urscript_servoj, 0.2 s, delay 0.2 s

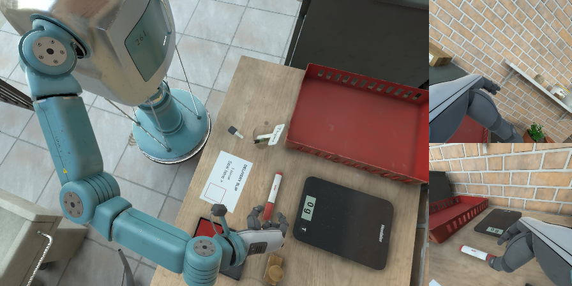R joints 54 52 -28 68 94 -60 5, 621 -360 53, 0 65 -76, 100 0 0, 19, tips 15 23 125, 15 71 126, 6 44 74. L joints 79 21 -33 136 32 -89 125, 474 14 412, 35 -93 -15, -94 -34 -5, 96, tips 15 12 123, 21 -106 124, 4 -106 125. Torso joints 245. Camera 557 -419 679, -19 28 -94, 93 35 -9
servoj([0.9408, 0.9003, -0.4922, 1.1901, 1.6458, -1.0500, 0.0881]) # right
rq_move(204) # right
set_thumb([0.015, 0.023, 0.125]) # right
set_index([0.015, 0.071, 0.126]) # right
set_middle([0.006, 0.044, 0.074]) # right
servoj([1.3740, 0.3740, -0.5816, 2.3805, 0.5663, -1.5470, 2.1818]) # left
rq_move(0) # left
set_thumb([0.015, 0.012, 0.123]) # left
set_index([0.021, -0.106, 0.124]) # left
set_middle([0.004, -0.106, 0.125]) # left
set_torso([0.245])

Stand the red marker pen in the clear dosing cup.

servoj([0.8980, 0.8767, -0.5289, 1.1640, 1.6692, -0.9762, 0.0352]) # right
rq_move(205) # right
set_thumb([0.015, 0.024, 0.124]) # right
servoj([1.3748, 0.3740, -0.5811, 2.3807, 0.5670, -1.5478, 2.1820]) # left
